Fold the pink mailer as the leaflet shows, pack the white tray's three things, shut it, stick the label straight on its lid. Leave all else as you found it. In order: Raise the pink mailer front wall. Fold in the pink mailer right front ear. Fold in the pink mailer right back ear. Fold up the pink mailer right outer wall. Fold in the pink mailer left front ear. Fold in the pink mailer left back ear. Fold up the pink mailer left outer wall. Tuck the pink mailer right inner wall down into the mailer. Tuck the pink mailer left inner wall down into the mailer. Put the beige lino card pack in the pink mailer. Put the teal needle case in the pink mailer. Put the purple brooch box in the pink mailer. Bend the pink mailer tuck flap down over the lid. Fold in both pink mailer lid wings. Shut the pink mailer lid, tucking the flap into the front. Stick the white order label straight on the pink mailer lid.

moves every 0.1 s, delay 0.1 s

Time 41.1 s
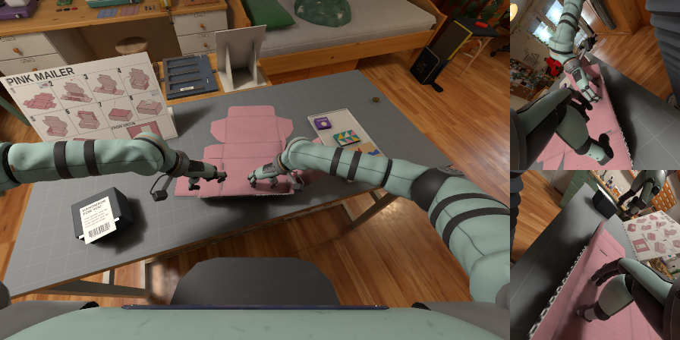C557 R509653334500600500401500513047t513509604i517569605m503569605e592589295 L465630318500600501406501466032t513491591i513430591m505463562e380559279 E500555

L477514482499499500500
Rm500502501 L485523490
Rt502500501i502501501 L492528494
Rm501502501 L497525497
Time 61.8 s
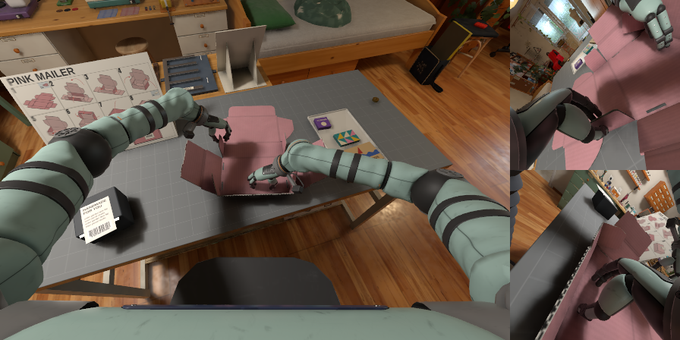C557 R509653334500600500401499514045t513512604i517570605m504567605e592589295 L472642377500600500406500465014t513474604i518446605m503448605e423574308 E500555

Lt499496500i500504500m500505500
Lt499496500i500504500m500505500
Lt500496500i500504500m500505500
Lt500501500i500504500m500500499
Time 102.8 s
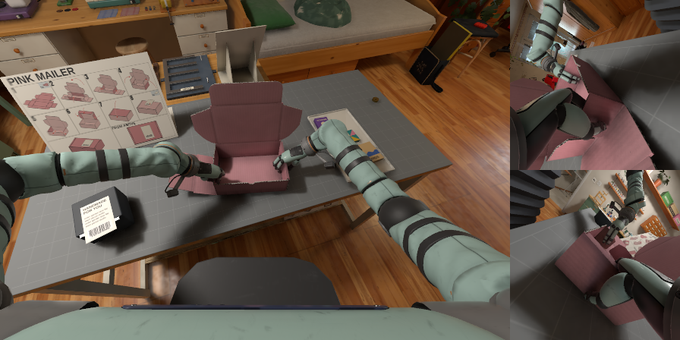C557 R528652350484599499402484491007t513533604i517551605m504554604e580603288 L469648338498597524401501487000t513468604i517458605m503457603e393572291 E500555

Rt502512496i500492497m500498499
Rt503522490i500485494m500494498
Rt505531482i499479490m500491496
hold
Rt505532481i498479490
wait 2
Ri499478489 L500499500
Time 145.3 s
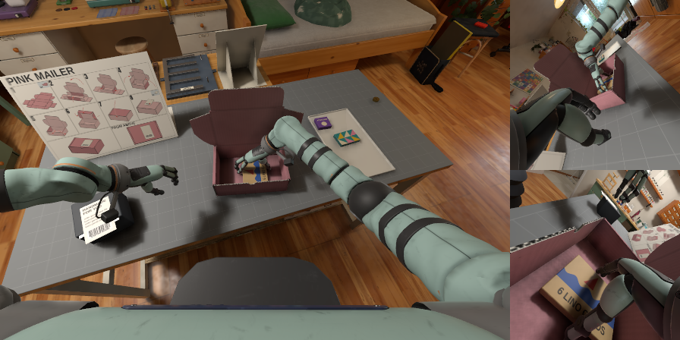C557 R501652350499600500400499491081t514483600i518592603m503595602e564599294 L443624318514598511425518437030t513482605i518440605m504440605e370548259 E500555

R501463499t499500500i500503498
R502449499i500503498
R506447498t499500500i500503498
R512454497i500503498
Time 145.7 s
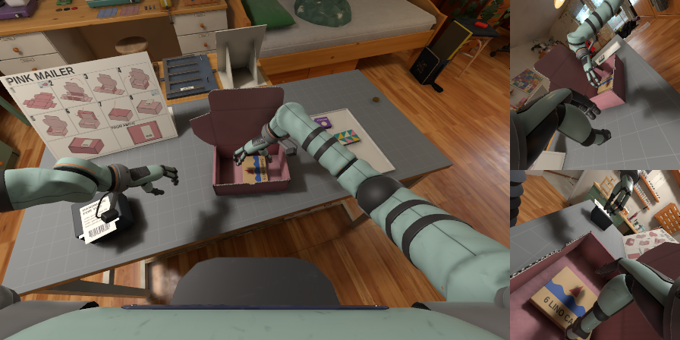C557 R501637350498600500400498491081t514484601i518591603m503595602e569596297 L443624318514598511425518437030t513482605i518440605m504440605e370548259 E500555

R522465497499502500500
R533476496499506500500
R546487495500511500500
R558497494499517500500
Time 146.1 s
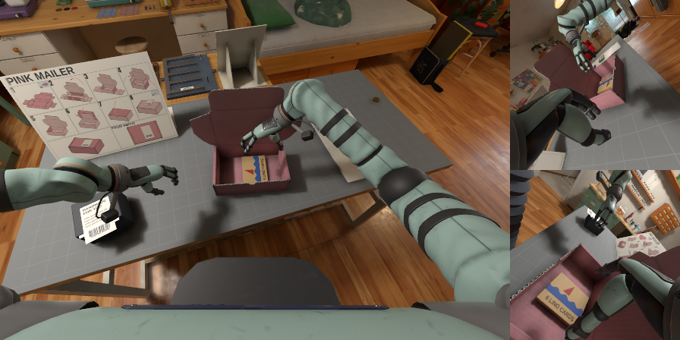C557 R511621349499600500400499496081t513484601i517591603m503595602e580592298 L443624318514598511425518437030t513482605i518440605m504440605e370548259 E500555

R565502493499522500500e548508467
R568502492499525500500e546507461
R568503492499528500500e543503459
R567503493500530499500e539500457
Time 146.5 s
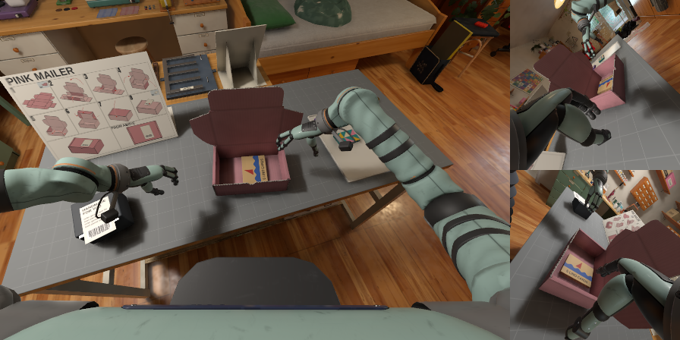C557 R537621346498600500404498528081t513484601i517591603m503595602e601595284 L442624318514598511425518437030t513482605i518440605m504440605e370548259 E500555

R567503493500531499500e534499457
R567503492499531499500e529497458
R567503493499531499500e524495460
R566503493500531499500e519493463
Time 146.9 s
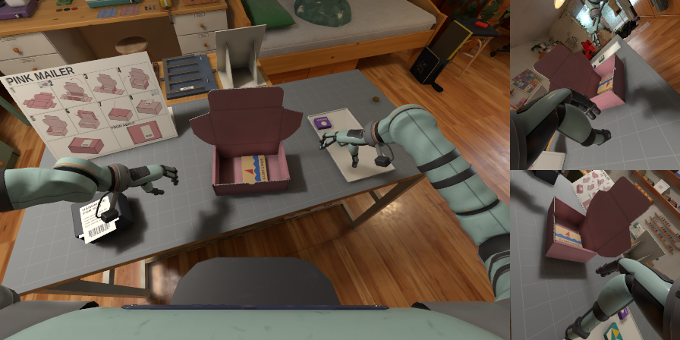C557 R567623343499600500427499569081t513484601i517591603m503595602e617594265 L442624318514598511425518437030t513482605i518440605m504440605e370548259 E500555

R566503493500531499500e516493466
R566503493500529499500e512494470
R566503493500526499500e509494475 L500499499
R566503493500523499500e507494479
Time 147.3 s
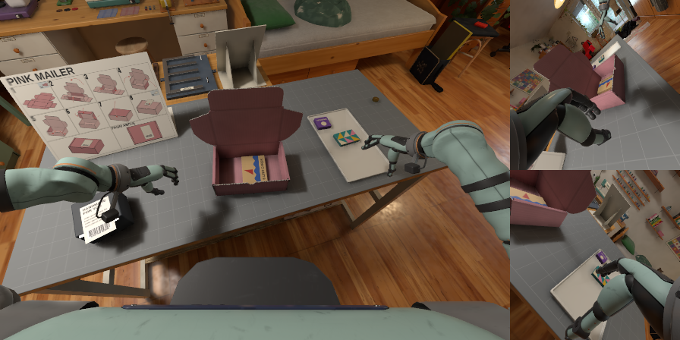C557 R596624341499600500466499594081t513484601i517591603m503595602e624591249 L442624318514598511425518437030t513482605i518440605m504440605e370548259 E500555

R559508493500518499500e504497485
R548513494500512499500e501501491
R532517496500507499500
R517520497
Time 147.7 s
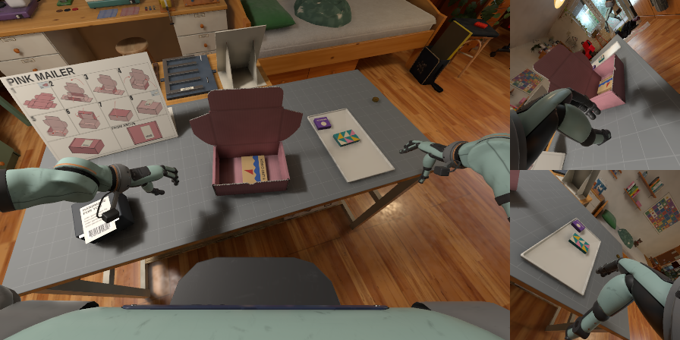C557 R622628338500600500493500600081t513484601i517591603m503595602e626590242 L442625318513598511425517437030t513482605i518440605m504440605e370548260 E500555

R508515498
R502506499
hold
hold
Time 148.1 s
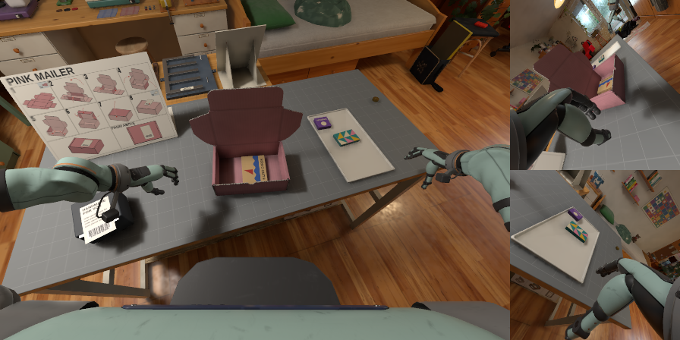C557 R627635338500600500495500600081t513484601i517591603m503595602e624592242 L442624318513598511425517437030t513482605i518440605m504440605e370548259 E500555

B501500502
R500499499 B504498511
B511496527
B517494543
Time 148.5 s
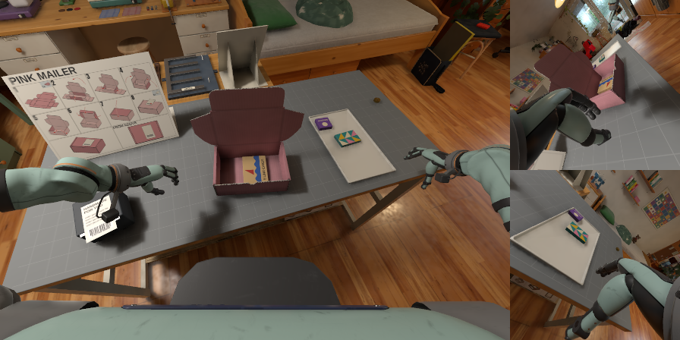C557 R627634338501600501495499600081t513484601i517591603m503595602e625592242 L443624318513598511425518437030t513482605i518440605m504440605e370548260 E500555

R501501503499500500500 B522493554
B525492561
B525491561
B522492555
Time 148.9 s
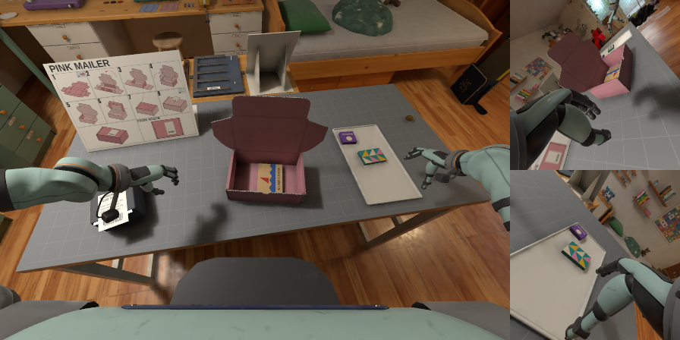C557 R627635338500600500495500600081t513484601i517591603m503595602e624592242 L442624318513598511425517437030t513482605i518440605m504440605e370548260 E500555

B518494545
B512496530
B505498513
hold
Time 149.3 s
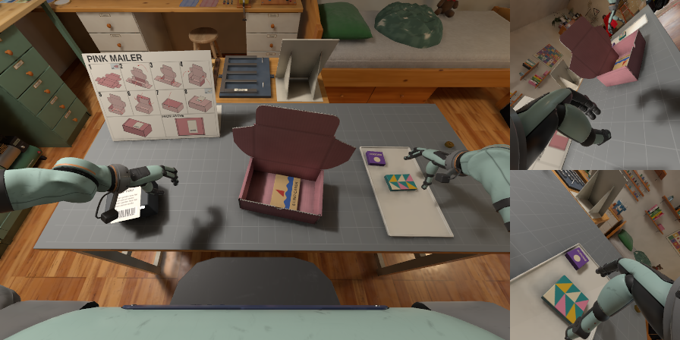C557 R627635337500600500495500600081t513484601i517591603m503595602e624592240 L442624317513599511425517437030t513482605i518440605m504440605e369548258 E500555

R499497497
hold
hold
hold
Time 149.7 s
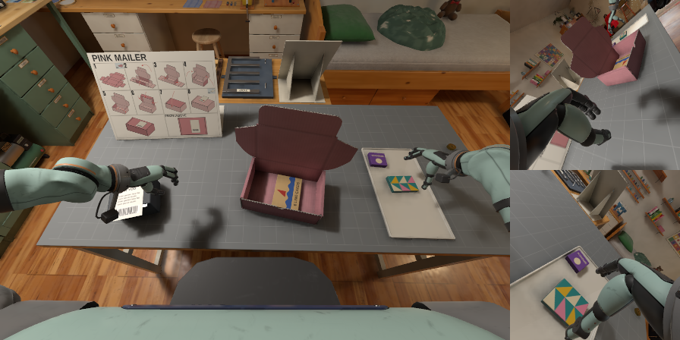C557 R627634338501600500495500600081t513484601i517591603m503595602e625592242 L443624318513598511425518437030t513482605i518440605m504440605e370548260 E500555

hold
hold
hold
R500509497t500504502i500496502m500498502
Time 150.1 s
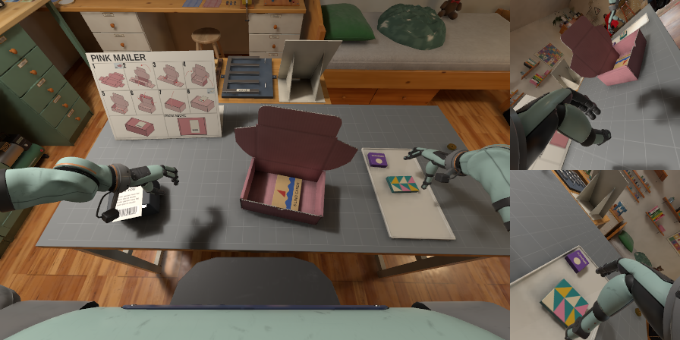C557 R627635337501600500495500600081t513484601i517591603m503595602e625592241 L442624318513598511425517437030t513482605i518440605m504440605e370548259 E500555

R501521497500501500500t500506503i500494502m500492503
R502526498t500506503m500489503
R502527498501501500500t500506502i500496500m500495501
R501525498t500505501i500498500m500496500
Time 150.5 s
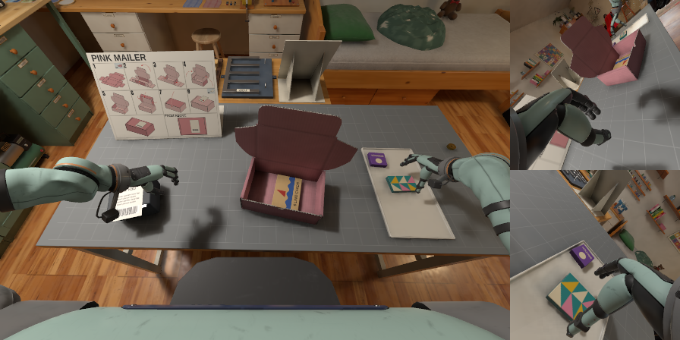C557 R628645337500600500496500600081t513489603i517585605m503586605e621597242 L442624318513598511425517437030t513482605i518440605m504440605e370548259 E500555

R500520499500500500500
R499511499t499503500
hold
hold
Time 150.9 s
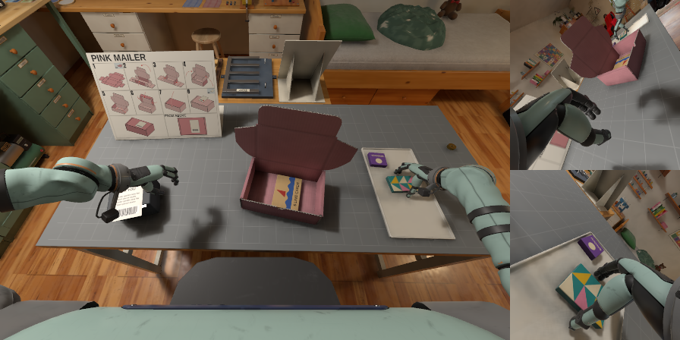C557 R628652337500600500496500600077t513495604i517584605m503584605e619599242 L442624318513598511425517437030t513482605i518440605m504440605e370548259 E500555

hold
Rt500505500i500497500m500496500
Rt500510500i500491500m500491500
Rt500514500i500488500m500487500
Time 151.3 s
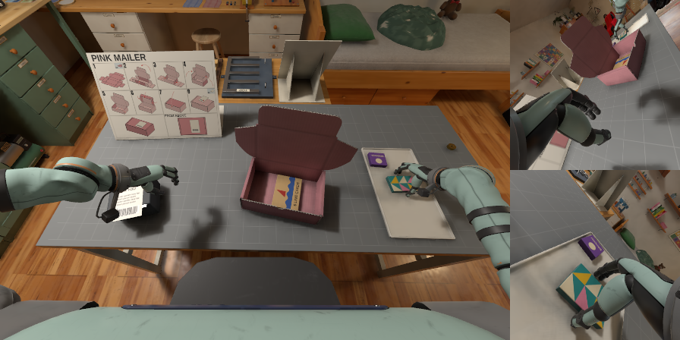C557 R628652337500600500496500600072t512498604i517581605m503583605e619599242 L443624318513598511425517437030t513482605i518440605m504440605e370548259 E500555

Rt500514500i501488500m500487501
Rt500513500i501488500m500488500
Rt500504500i500499500m500500501
Rt501509500i499497500m500499500
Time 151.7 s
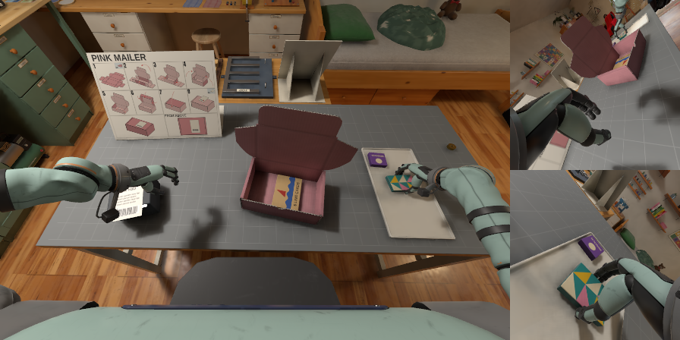C557 R628652337500600500496500600054t512506604i518572605m503573605e619599242 L443624318513598511425517437030t513482605i518440605m504440605e370548260 E500555

Rt501515499i499494500m500498500
Rt501516499i500491500m500497500
Rm500496500
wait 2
R500491499
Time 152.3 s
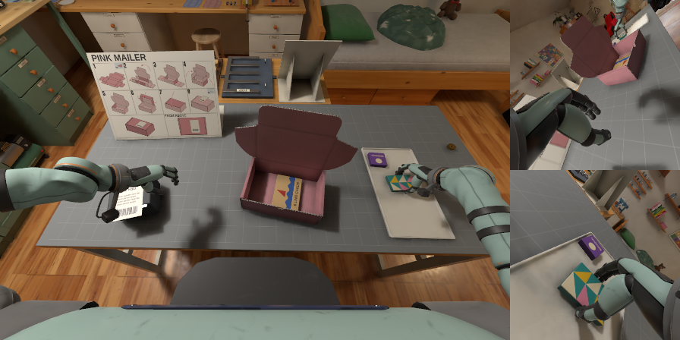C557 R628652337500600500496500600053t513507604i518573605m503574605e619599242 L443624318513598511425518437030t513482605i518440605m504440605e370548260 E500555

R500480499
R500466499500499500500
R498456498500498500500
R491456494500494500500e513482494
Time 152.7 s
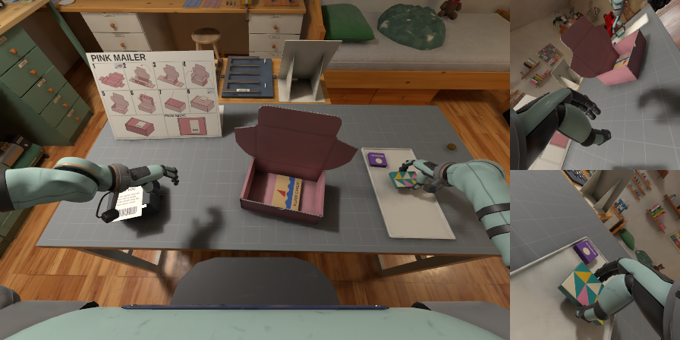C557 R627644337500600500496500600053t513508604i518573605m503574605e622595241 L442624318513598511425517437030t513482605i518440605m504440605e370548259 E500555

R484461490500489501500e511484492
R476470485500486501500
R469480481500484500500
R461489476499481500500
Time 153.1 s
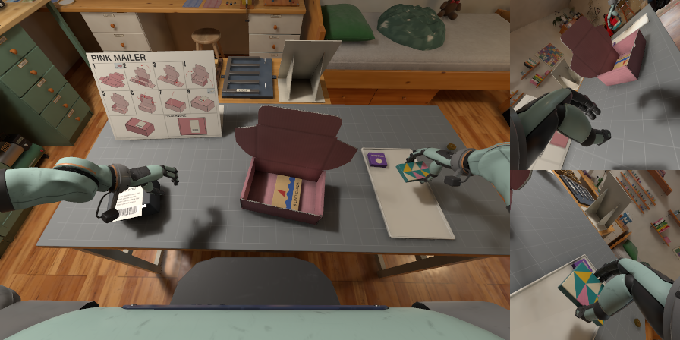C557 R621628333500600501481499598053t513508604i518573605m503574605e627588237 L442624318513598511425517437030t513482605i518440605m504440605e370548259 E500555

R454496472499477501500
R451499471500474501500e499501488
R449499473500473501500e498503494
R447500478499472501500e498504504
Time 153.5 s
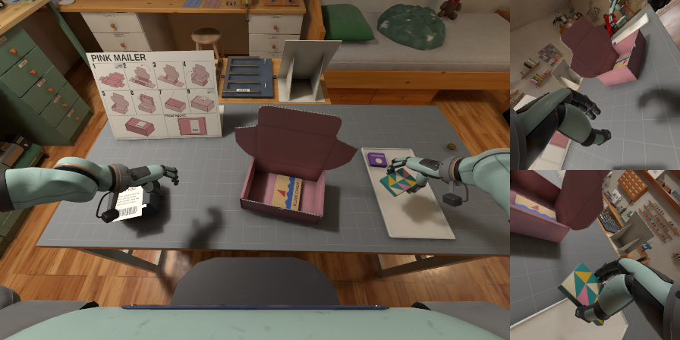C557 R602625322501600501450500587053t513508604i518573605m503574605e628586231 L442624318513598511425517437030t513482605i518440605m504440605e370548260 E500555

R445500484499472501500e497505515
R444500493499473501500e495509527 L500499500
R443501500499474501500
R443501506500476501500
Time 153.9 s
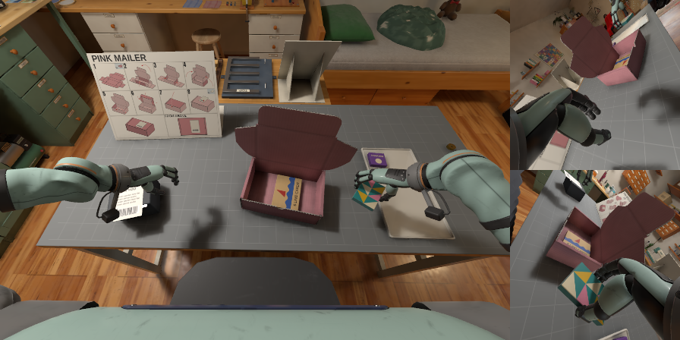C557 R578626315501600500419501559053t513508604i518573605m503574605e627589237 L443625318513598511425517437030t513482605i518440605m504440605e370548260 E500555

R444500510500478501500
R444501513500482501500e474518548
R445503515500486501500e468519545
R447504515500492501500e466516539
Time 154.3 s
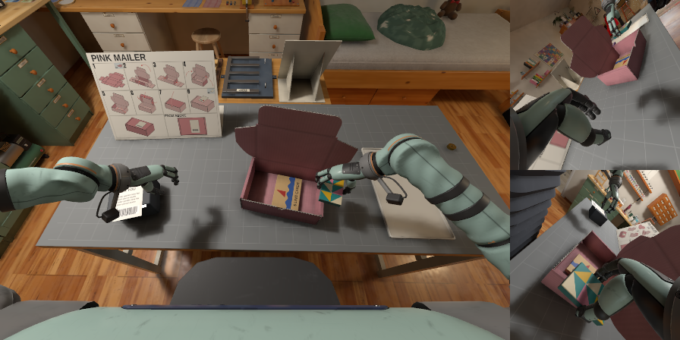C557 R550627320501600500404501527053t513508604i518573605m503574605e615597262 L443624318513598511425517437030t513482605i518440605m504440605e370548259 E500555

R451504515501497501500e466514532
R461504513e470511524
R472503510e477508517
R486501505
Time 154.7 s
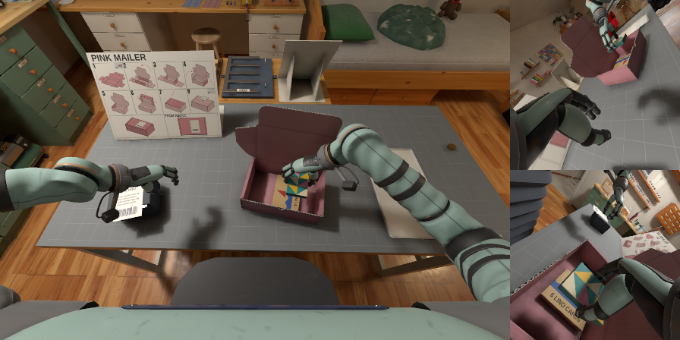C557 R531630326501600500403501522053t513508604i518573605m503574605e603602274 L443625318513598511425517437030t513482605i518440605m504440605e370548259 E500555

R496500501
R500499499
hold
hold
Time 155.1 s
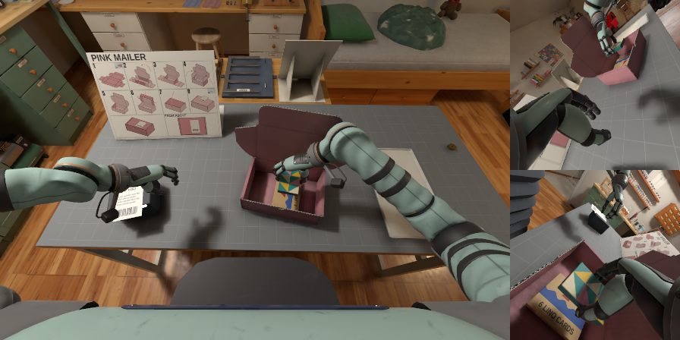C557 R528630327500600500403500523053t513508604i518573605m503574605e602602274 L443624318513598511425517437030t513482605i518440605m504440605e370548259 E500555

hold
R501499500
hold
hold
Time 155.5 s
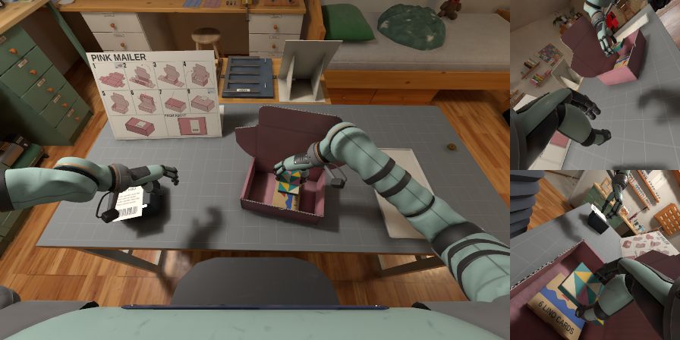C557 R528631328500600500403500523053t513508604i518573605m503574605e602602274 L443624318514598511425518437030t513482605i518440605m504440605e370548259 E500555

hold
R501505499
R501512500
R501516500
R501518500
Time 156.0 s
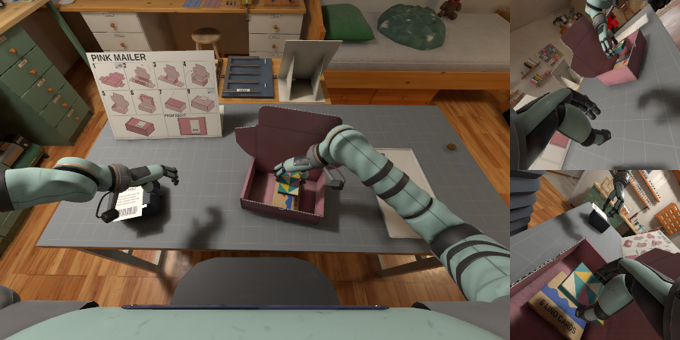C557 R529633328500600500403500523053t513508604i518573605m503574605e601603273 L443624318513598511425518437030t513482605i518440605m504440605e370548259 E500555

R500520499
R500520499
R501517499
R501514499
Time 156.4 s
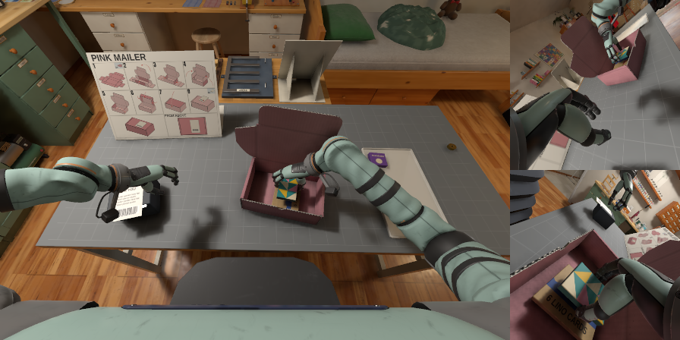C557 R528643328500600500403500523053t513508604i518573605m503574605e599606270 L443624318513598511425517437030t513482605i518440605m504440605e370548259 E500555

R500511499e494506496
R500508499e494505497
R501504499
Ri499490500m501495499
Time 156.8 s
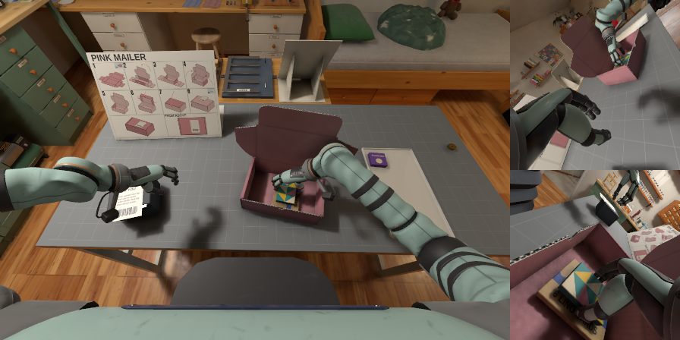C557 R528649328500600500403500523053t513508604i518573605m503574605e597609268 L443624318513598511425517437030t513482605i518440605m504440605e370548259 E500555

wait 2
Rt501507500i500495500m500498500
Rt501500500i501500500m499500500
Rt500499500i500501500m500501500
Rt500499500i500502500m500502500
Rt500498500i500502500m500503500
Rt500498500i500503500m500504500
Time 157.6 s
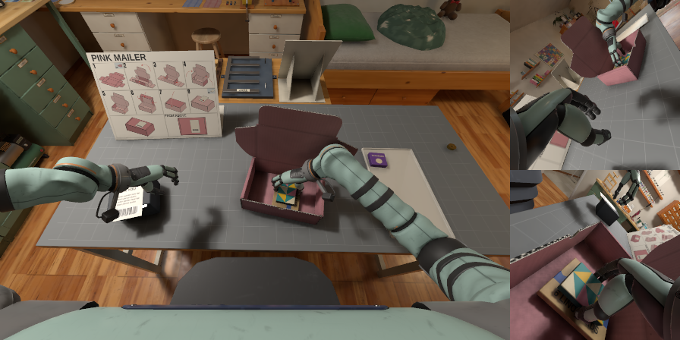C557 R529649328500600500403500523057t513505604i518575605m504575605e597609268 L443624318514598511425518437030t513482605i518440605m504440605e370548259 E500555

Rt500493500i500506500m500507500
Rt500492500
Rt500495500i500502500m500506501
Rt500499500i500499500m500501501
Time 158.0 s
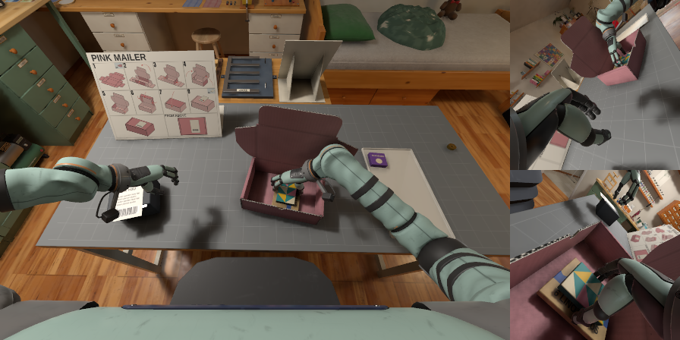C557 R529649328500600500403500523071t513498605i518581606m504583605e597609268 L443624318514598511425518437030t513482605i518440605m504440605e370548259 E500555

R500491499t500502500i500499500m500499500
R500478499t500507501i500497501m500496500
R501465499t500512501i500494501m500495500
R502453500t500499500i500500499m500499500
